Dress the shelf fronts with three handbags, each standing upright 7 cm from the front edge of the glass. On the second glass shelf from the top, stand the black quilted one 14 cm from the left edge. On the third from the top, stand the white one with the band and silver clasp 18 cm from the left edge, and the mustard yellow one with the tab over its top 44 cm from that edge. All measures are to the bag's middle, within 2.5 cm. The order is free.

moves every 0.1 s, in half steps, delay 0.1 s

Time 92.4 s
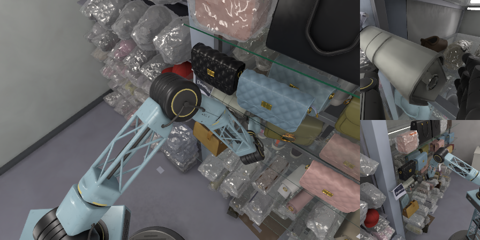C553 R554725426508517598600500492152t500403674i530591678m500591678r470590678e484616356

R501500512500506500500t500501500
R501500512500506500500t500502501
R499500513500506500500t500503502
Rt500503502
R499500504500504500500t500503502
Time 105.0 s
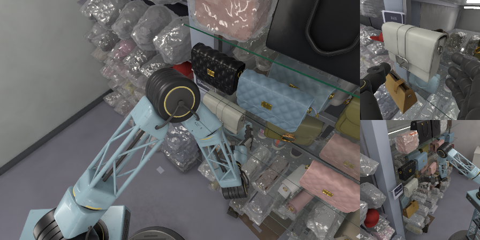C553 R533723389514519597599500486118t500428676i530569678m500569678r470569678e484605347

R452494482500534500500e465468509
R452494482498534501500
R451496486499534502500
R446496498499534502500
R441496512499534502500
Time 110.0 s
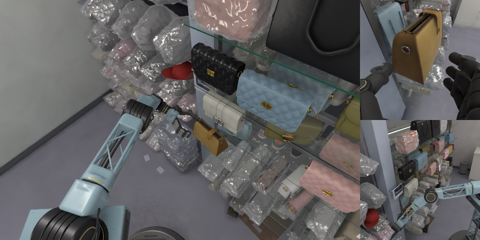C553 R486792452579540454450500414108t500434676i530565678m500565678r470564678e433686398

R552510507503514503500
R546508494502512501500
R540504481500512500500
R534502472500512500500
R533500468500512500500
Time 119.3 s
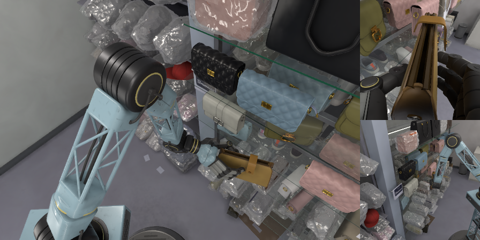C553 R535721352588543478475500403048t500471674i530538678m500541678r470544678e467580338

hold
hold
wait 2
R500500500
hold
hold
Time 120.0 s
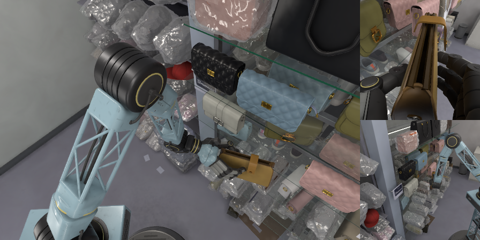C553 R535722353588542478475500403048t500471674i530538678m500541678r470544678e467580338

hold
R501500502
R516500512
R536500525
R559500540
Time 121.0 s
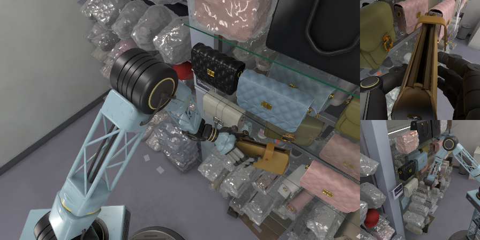C553 R555723367588542477475500403048t500471674i530538678m500541678r470544678e472586341

R551508536
R532512525
R516516514
R508518506
R502512501t500521494i500481495
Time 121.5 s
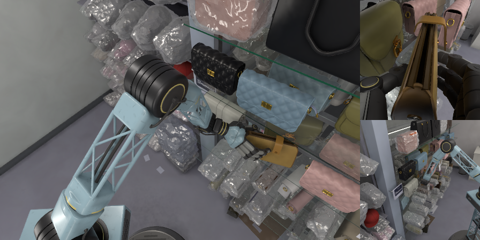C553 R565727374588542477475500403048t500471674i530538678m500541678r470544678e477593343

hold
R498498501t500524493i500478494m500483496r500487498
hold
hold
R500500500
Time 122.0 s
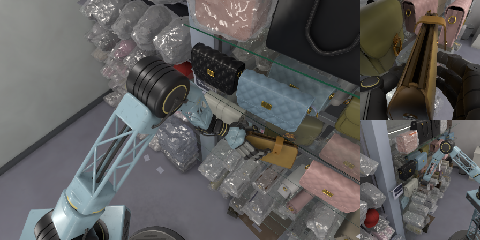C553 R565728375588542478475500403047t500470675i530537678m500540677r470542678e478595344

R498502499
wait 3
R500500500
R500502500
hold
hold
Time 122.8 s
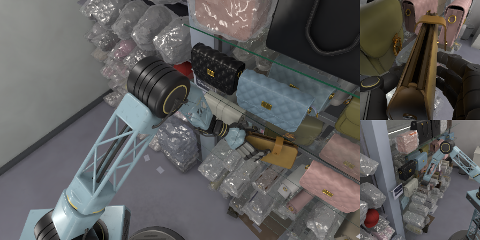C553 R565729374588542478475500403047t500470676i530537678m500540677r470542678e478595344

R499504502t500513497i500489498m500492499r500494500
Rt500499500i500499500m500499500r500499500
R497504503i500501500m500501500r500501500
hold
R496504501t500501500i500500499m500501500r500501500
R496502501t500500499i500500499
R496502501t500496500i500503500m500504500r500504500
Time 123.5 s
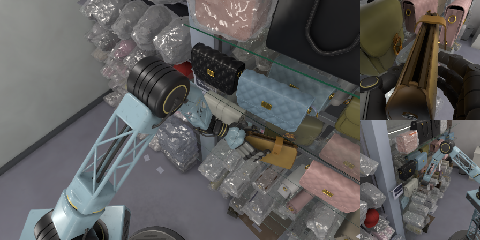C553 R565729375588542478475500403053t500466676i530540678m500543678r470545678e478595345

R494504502t500488499i500508500m500508500r500509500
Rt500481499i500512500m500513500r500513500
R496500501t500481499i500512500m500512500r500512500
R498498501t500486500i500511500m500511500r500510500
R496500501t500489500i500510500m500510500r500509500
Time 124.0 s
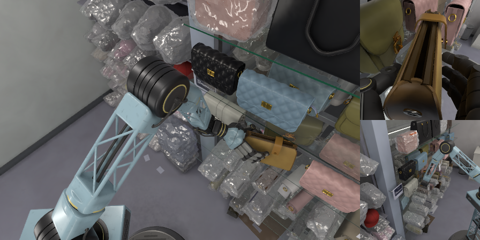C553 R564729375588542478475500403082t500450675i530552678m500555678r470557678e478596345

Rt500490500i500510500m500510500r500510500
R496500501t500489500i500511500m500511500r500511500
R492498500500496500500t500489500i500510500m500510500r500510500
R485500500500492500500i500506500m500506500r500506500
R484500500500488500500i500501500m500501500r500501500
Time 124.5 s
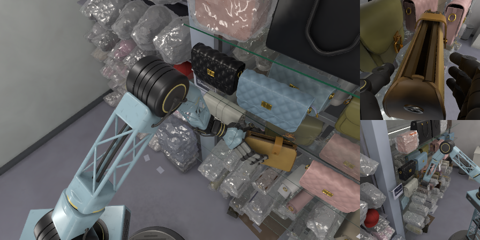C553 R563729375588542478476500403114t500434676i530568678m500571678r470573678e477595345

R485500500500488500500m500498500
R490498501500486500500i500498500r500498500
R490498501500484500500m500497500r500497500
R490498501500482500500i500499500m500497500r500497500
R489500499500482500500m500497500r500497500
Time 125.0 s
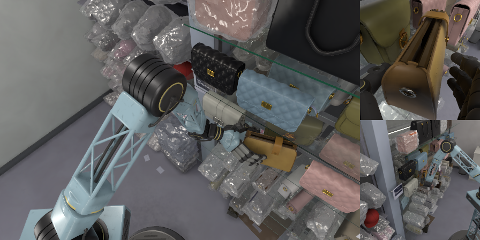C553 R560729375590542489488500401118t500430676i530568678m500571678r470573678e476592343

R490500501500482500500r500497500
R490500501500482500500r500497500
R487498499500482500500
R483500498500482500500
R475500500500482500500
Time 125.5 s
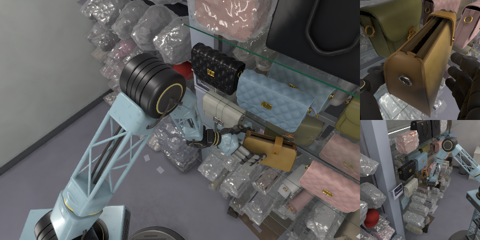C553 R557729376591542503504500400116t500430676i530568678m500569678r470569678e476590340

R469502500499482498500
R464504489501484496500
R464506473502486493500
R466510458501492489500
R468514442503496487500
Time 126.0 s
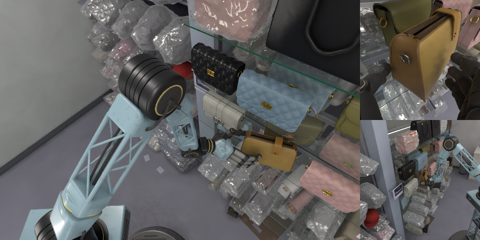C553 R549729374590540517518500402116t500429676i530568678m500569678r470569678e477588338

R466516428502496485500e537536498
R470516413504492484500e545540490
R483512405503492487500e547544483
R501510413503492489500e546538477
R522504436502496491500
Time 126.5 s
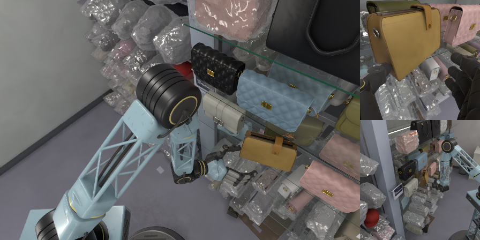C553 R542732355593529523524500403116t500429676i530568678m500569678r470569678e485596336

R537500461501498496500
R529498484
hold
hold
hold
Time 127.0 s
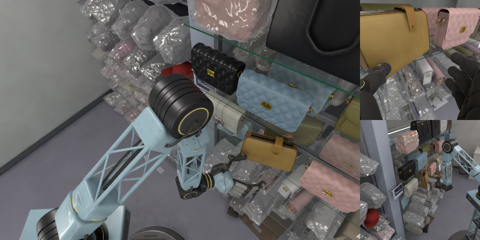C553 R547733346593526526527500404117t500429675i530568678m500569678r470569678e491599332

R506500513500498500500
R511500526500496500500
R515500531
R515498531
R517500533
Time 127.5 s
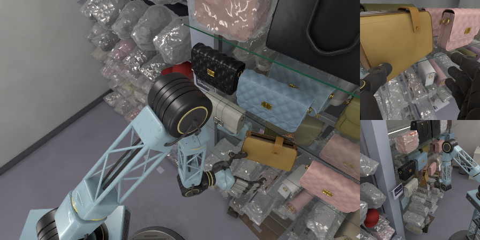C553 R549733350593526527528500404114t500431676i530568678m500569678r470569678e490599333

R517500533
R517500531t500496500
R519500532t500495500
R519500532
R519502532t500494500
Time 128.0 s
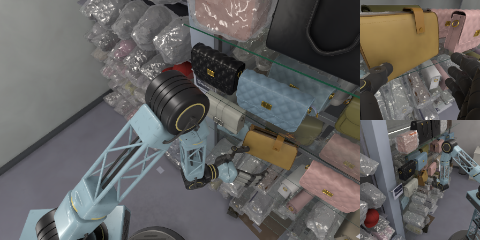C553 R552732357593526528529500404113t500432676i530568678m500569678r470569678e489599334

R517502533
R516502529
R512500522
Rt500497500
hold
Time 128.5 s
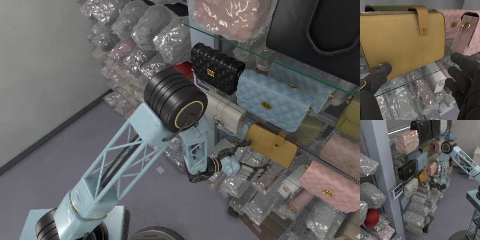C553 R556733364592526528529500404116t500430676i530568678m500569678r470569678e488599336

hold
hold
Rt500499499
R498498501
R480490501500496500500t500500499
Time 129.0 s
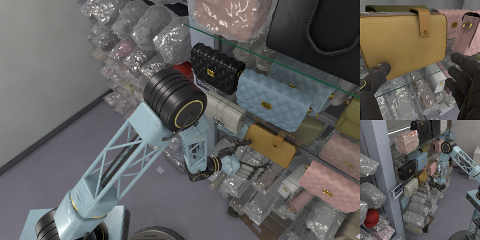C553 R556733364593526528529500404117t500428676i530568678m500569678r470569678e487599337

R458480505500492500500t500501500
R430468509499488498500t500502500
R412460511501484498500
R404458514501482498500
R410458512501482498500
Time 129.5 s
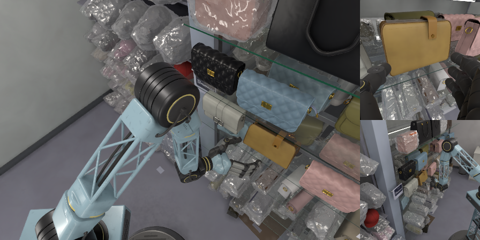C553 R543727366590525535536500407116t500429675i530568678m500569678r470569678e483593337

R428466509499484498500
R446476508499488498500
R472488505
R490496503502498499500
hold
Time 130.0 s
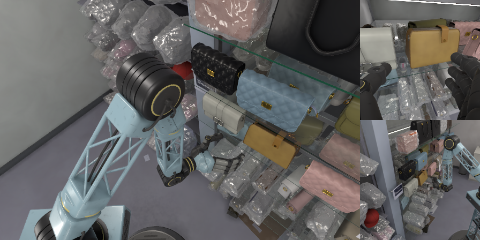C553 R527719368586524545546499411116t500429675i530568678m500569678r470569678e476587337

hold
hold
hold
hold
hold
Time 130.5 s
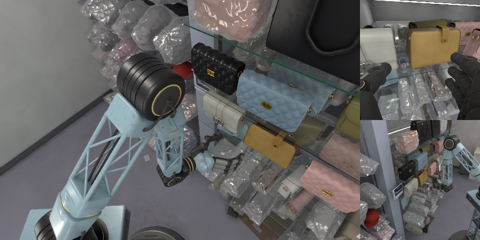C553 R527719368586524545547500412116t500429675i530568678m500569678r470569678e476587337

hold
hold
hold
hold
